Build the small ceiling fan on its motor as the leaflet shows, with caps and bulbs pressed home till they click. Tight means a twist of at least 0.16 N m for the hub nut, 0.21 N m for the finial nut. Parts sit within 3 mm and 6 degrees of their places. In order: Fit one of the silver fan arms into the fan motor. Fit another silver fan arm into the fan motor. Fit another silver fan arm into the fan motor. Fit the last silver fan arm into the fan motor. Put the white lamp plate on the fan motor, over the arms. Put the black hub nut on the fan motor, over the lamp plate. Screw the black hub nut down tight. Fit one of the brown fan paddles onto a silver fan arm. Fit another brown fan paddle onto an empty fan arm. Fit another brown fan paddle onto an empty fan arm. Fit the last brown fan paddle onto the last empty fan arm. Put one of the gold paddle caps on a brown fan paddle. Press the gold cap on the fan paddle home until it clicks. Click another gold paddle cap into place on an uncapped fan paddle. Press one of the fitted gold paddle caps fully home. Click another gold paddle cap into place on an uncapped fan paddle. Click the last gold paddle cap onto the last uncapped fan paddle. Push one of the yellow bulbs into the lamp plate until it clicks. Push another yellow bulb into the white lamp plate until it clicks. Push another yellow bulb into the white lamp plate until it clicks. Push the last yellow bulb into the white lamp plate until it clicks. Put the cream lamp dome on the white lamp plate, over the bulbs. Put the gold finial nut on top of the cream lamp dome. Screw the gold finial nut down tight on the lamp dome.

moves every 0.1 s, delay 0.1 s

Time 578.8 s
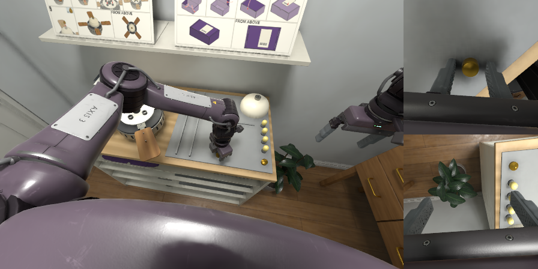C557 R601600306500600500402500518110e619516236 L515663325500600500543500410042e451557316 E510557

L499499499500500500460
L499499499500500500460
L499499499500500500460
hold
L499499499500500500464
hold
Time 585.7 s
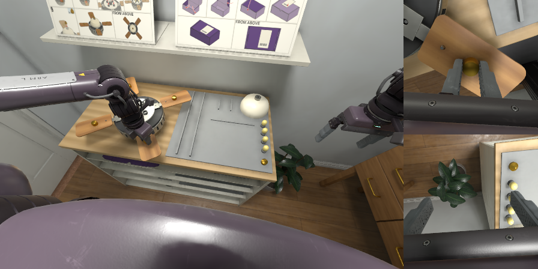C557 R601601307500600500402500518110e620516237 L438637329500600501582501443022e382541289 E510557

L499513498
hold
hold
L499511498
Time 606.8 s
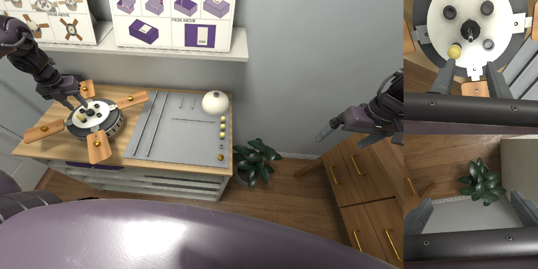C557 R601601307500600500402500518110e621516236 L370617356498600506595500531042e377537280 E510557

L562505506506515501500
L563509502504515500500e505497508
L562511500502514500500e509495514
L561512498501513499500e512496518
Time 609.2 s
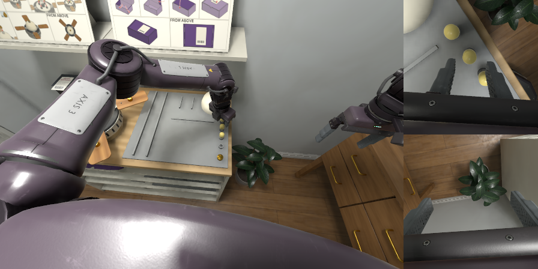C557 R601601306500600500402500518110e619516236 L521647360515598514570500428042e451546317 E510557

hold
hold
hold
hold
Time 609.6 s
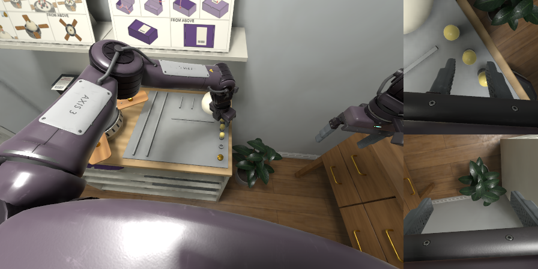C557 R601601306500600500402500518110e620516236 L521647361515598514570500428042e452546317 E510557

L497499499
L496499499
hold
hold
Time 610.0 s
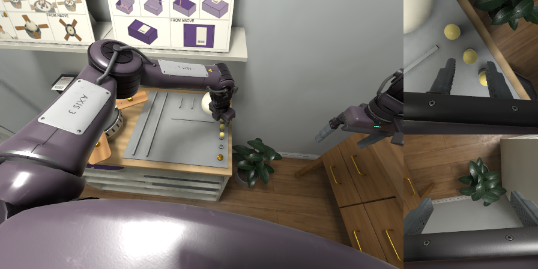C557 R601601306500600500402500518110e620516236 L520647361515598514570500428042e451546317 E510557

hold
L500505500
L501512501
L501518502
L501521502501500499500
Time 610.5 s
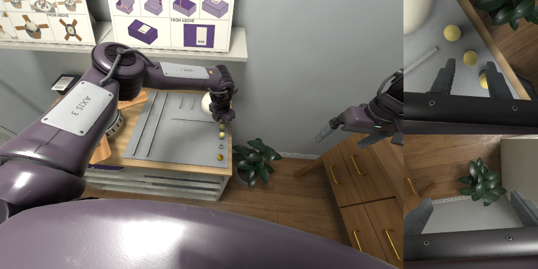C557 R601601306500600500402500518110e620516236 L521649361515598514570500428042e453548317 E510557

L500519500
L499515499
L499507499
L499501499
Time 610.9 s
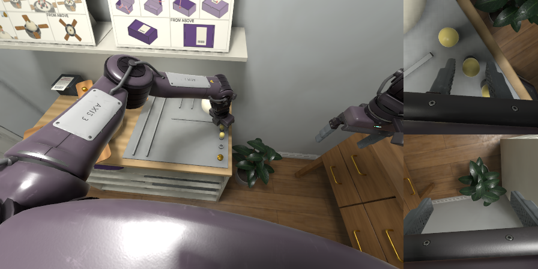C557 R601601306500600500402500518110e619516236 L521657362515598515570500428042e455554316 E510557

L499499499
hold
L498499499500500500460
L498499499500500500460
L499499499500500500460
hold
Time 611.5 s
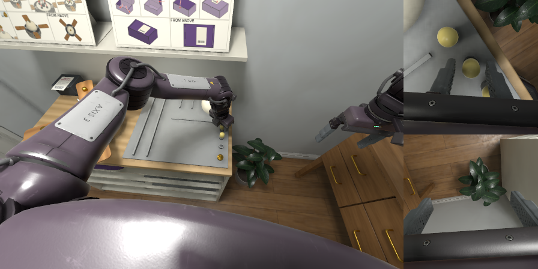C557 R601601306500600500402500518110e620516236 L521659362515598515570500428042e455554316 E510557

L499499499500500500466
hold
hold
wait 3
L499493498
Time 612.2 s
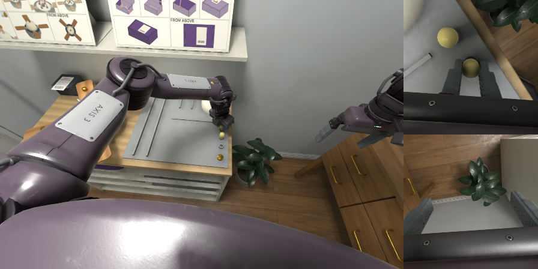C557 R601601306500600500402500518110e620516236 L522659362515598515570500428022e455554316 E510557

L499487498
L498484499
L496483499500499500500
L495480499500498500500
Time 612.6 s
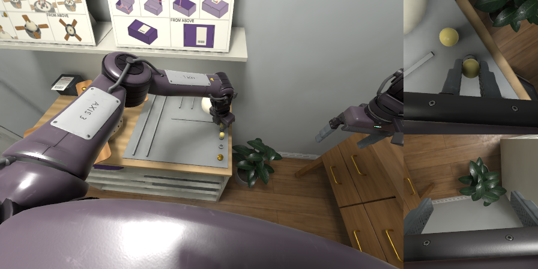C557 R601601306500600500402500518110e620516236 L522654362515598515570500428022e454551316 E510557

L491478498500497499500
L481474496501492499500
L470469494501487499500
L457466493502482498500
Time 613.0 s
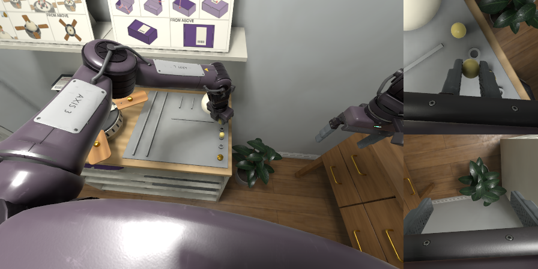C557 R601601306500600500402500518110e619516236 L517645361515597517575500434022e446545317 E510557

L446468492502478498500e449481495
L441472493502477499500
L439476495503479499500
L438479499502483499500
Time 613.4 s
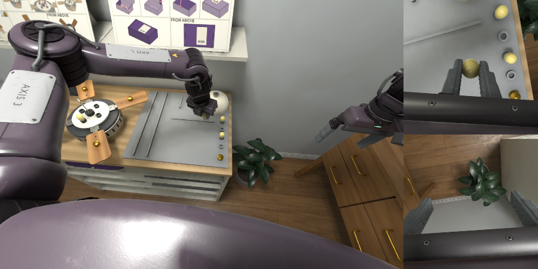C557 R601601306500600500402500518110e620516236 L496631358511596524592500460022e424537315 E510557

L437480503501486500500
L438481505501488500500
L438482506501490500500e462494475
L438483508501492501500e466495474
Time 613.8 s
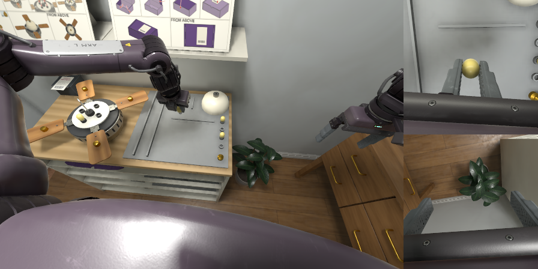C557 R601601306500600500402500518110e620516236 L469621359506595529598499482022e402534305 E510557

L437482509501492501500e468499473
L438483510500493500500e471502473
L439484511500495500500e477503476
L438484511500495501500e481503478
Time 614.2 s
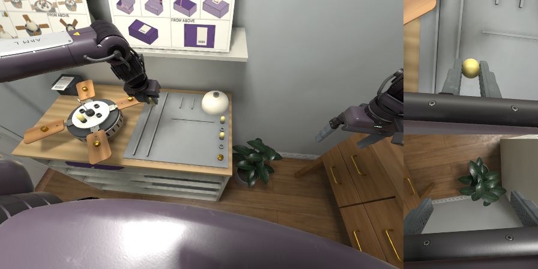C557 R601601306500600500402500518110e620516236 L441614363502595531600499494022e387534293 E510557

L439483512501495501500e485503481
L439484512501496500500e489501484
L439484512500496500500
L439485512500496500500
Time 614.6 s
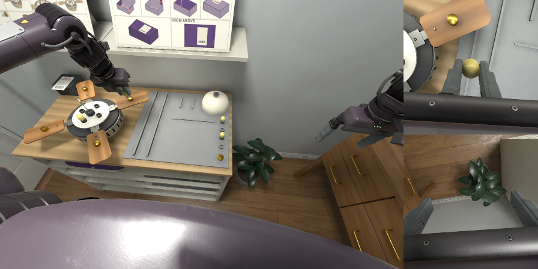C557 R601601306500600500402500518110e620516236 L414607369500595531600500501022e379535283 E510557

L438487512500495501500
L437491510500493501500
L438495509499492501500
L438502507499489500500
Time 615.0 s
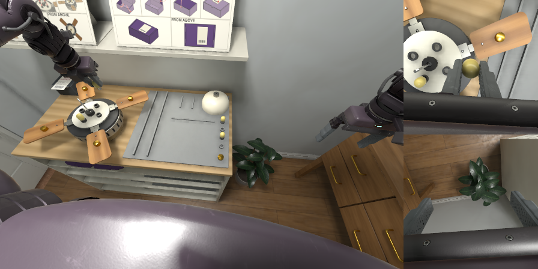C557 R601600307500600500402500518110e620516236 L390602374498595531600500507022e378535280 E510557

L439509504498485500500e511497515
L447523497497481500500e511502516
L459534492497478500500e509509514
L476544486497477500500
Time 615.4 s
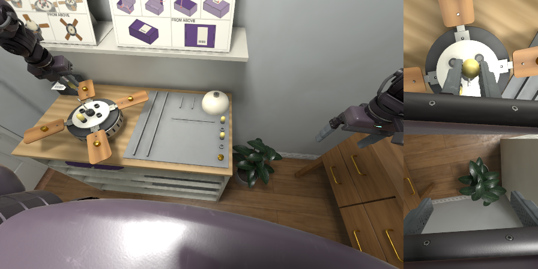C557 R601601307500600500402500518110e621516236 L360607376493596526595499530022e381535285 E510557

L492544484497479499500
L500533486498485499500
L503519490499491499500
L504508494
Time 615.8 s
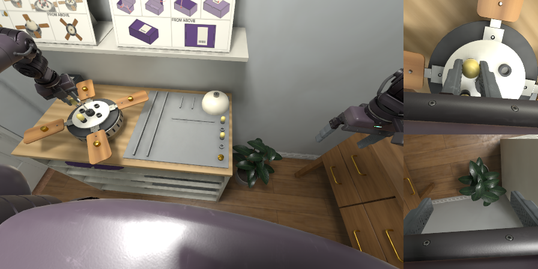C557 R601601306500600500402500518110e621516236 L353625370487597518582500557022e382541287 E510557

L503502497500499500500
hold
hold
hold
hold
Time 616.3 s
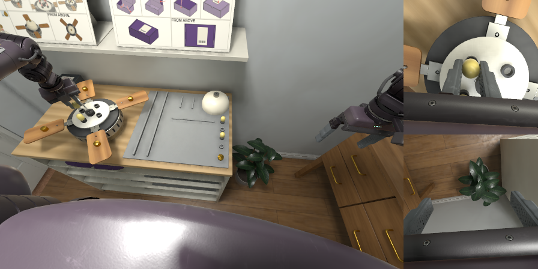C557 R601601306500600500402500518110e621516236 L354628369487598518580500560022e381542287 E510557

L502498498
L503497498
hold
L501499499
hold
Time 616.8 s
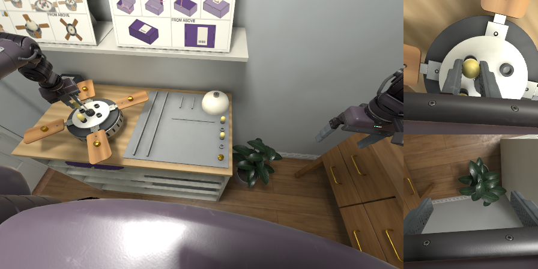C557 R601601306500600500402500518110e620516236 L354627369487598518580500560022e381542286 E510557

hold
L501499498
L501500498
L501502498499500499500
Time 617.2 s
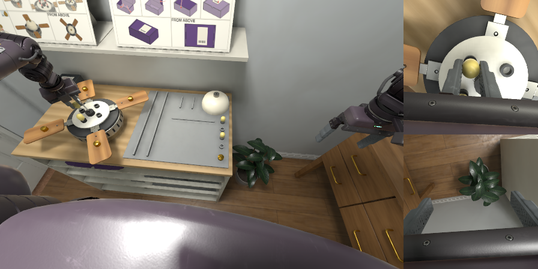C557 R601601306500600500402500518110e621516236 L354628369487598518580500560022e381542287 E510557

L501506498
L501508499500500500500
L501507499
L501504499
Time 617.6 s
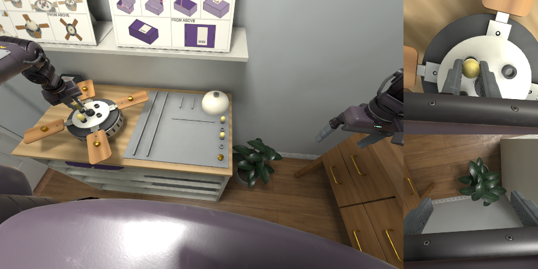C557 R601601306500600500402500518110e620516236 L354631369488598517580500560022e382543288 E510557

hold
hold
hold
L501502498
L501504498
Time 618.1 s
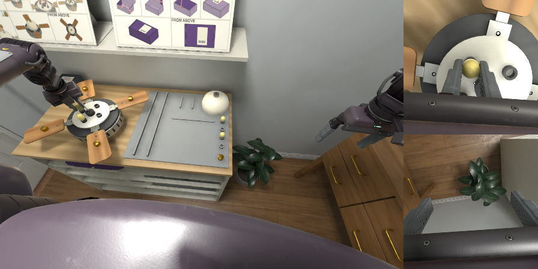C557 R601601307500600500402500518110e620516236 L354632369487598517580500560022e382544288 E510557

L500506498
L500508498
L500510498
L500511498
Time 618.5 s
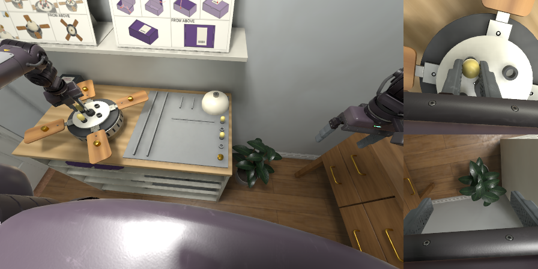C557 R601601307500600500402500518110e620516237 L354632370487598518580500560022e382544289 E510557

L500512498
hold
hold
L500508498
L500504498
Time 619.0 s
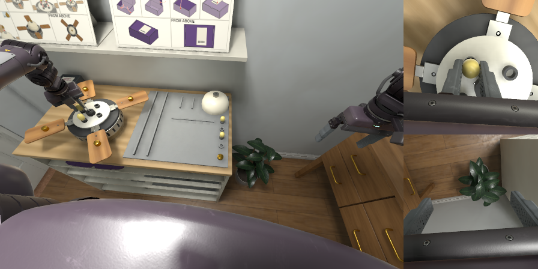C557 R601601307500600500402500518110e620516238 L354632370487598518580500560022e382544290 E510557

L500500498
L500496498
L500495498
hold
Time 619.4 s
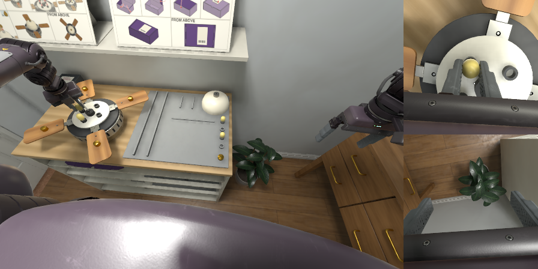C557 R601601307500600500402500518110e620516236 L355632369487598517580500560022e382544288 E510557

hold
L501498498
hold
hold
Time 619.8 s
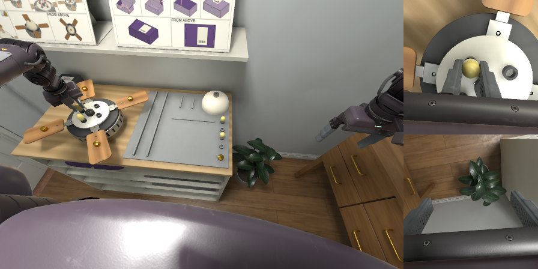C557 R601600306500600500402500518110e621516236 L354632369487598517580500560022e382544287 E510557

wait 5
L501499498500500500520
hold
hold
hold
hold
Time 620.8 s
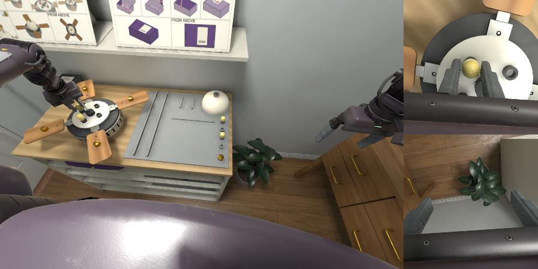C557 R601601306500600500402500518110e621516236 L354632369487598517580500560035e382544287 E510557

hold
L501498499
L501494499
L501487499
L500483498
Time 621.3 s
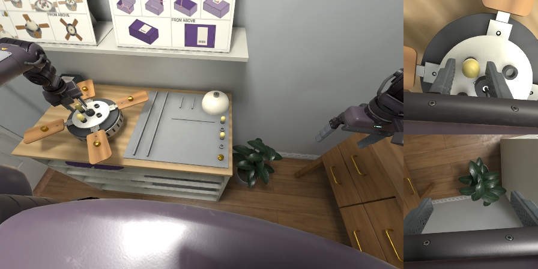C557 R601601306500600500402500518110e621516236 L355631369488598517580500560042e382544288 E510557

L501482499
L501481498
L501480498
L503475498
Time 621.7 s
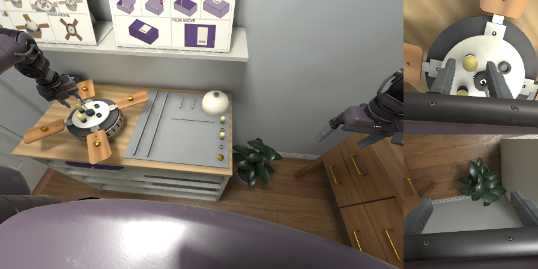C557 R601601306500600500402500518110e621516236 L355624369488598517580500560042e381541287 E510557

L506467498
L514460497500502501500
L524457495501504501500
L537468493501505501500e496487491
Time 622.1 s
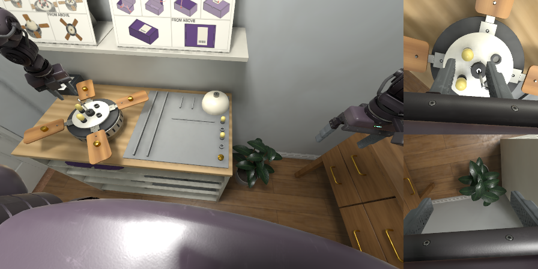C557 R601601306500600500402500518110e621516236 L358610369487598517581500559042e380537284 E510557

L548487491501506501500e496492492
L555504491500507500500
L558516490500509499500
L559520490499511499500
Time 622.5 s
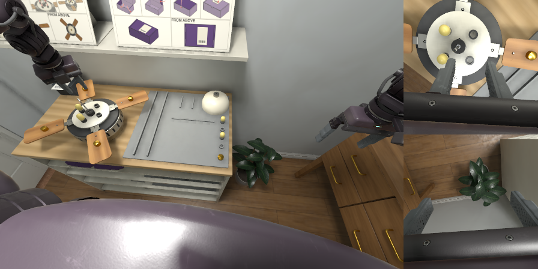C557 R601601307500600500402500518110e620516237 L377603366488597520586500551042e377535280 E510557

L559520489498512499500
L560519488496514498500e509497514
L561519487495515498500e513495519
L561517487495515498500e516496522
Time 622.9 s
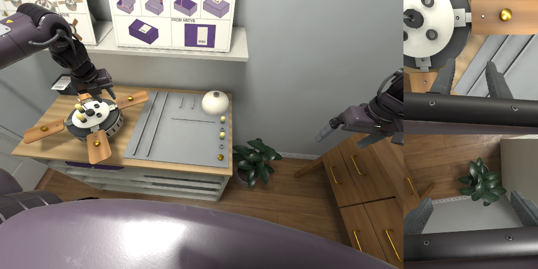C557 R601601307500600500402500518110e620516236 L403612362493598519594500534042e379536282 E510557

L560517487494516498500e519498525
L559517487494517498500e524498528
L560517486493518499500e529497530
L559516486493518500500
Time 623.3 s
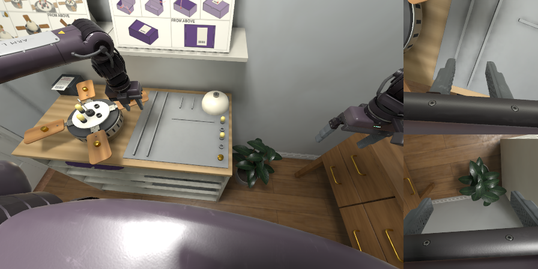C557 R601601307500600500402500518110e620516236 L430620357499599511599500510042e387534292 E510557

L559515487494517500500
L559515489495516500500
L558516490496516500500
L558517491496516500500e548505525
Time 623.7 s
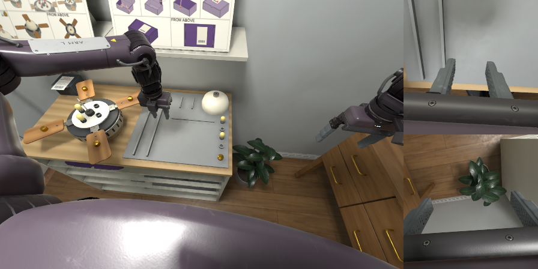C557 R601600306500600500402500518110e620516236 L456627352500600502599501484042e402535306 E510557

L558517493497515500500e553505522
L558517495499514500500
L558517496500513500500
L558517497500513500500
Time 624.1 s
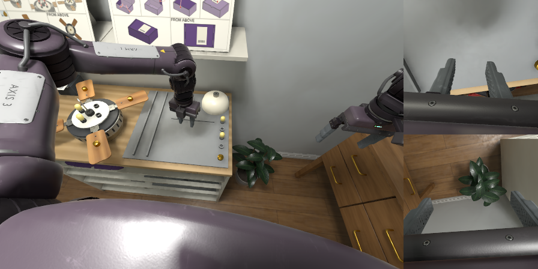C557 R601601306500600500402500518110e620516236 L482635349499600497592500461042e424537315 E510557

L558517498501512499500
L554516499502511499500
L549514501502510498500
L538511501502507498500
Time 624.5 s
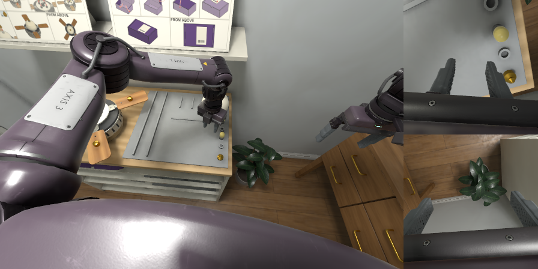C557 R601601306500600500402500518110e620516236 L508643348498600498583500445042e449543317 E510557

L524507500502504499500
L510503500501502499500
L502500500
hold
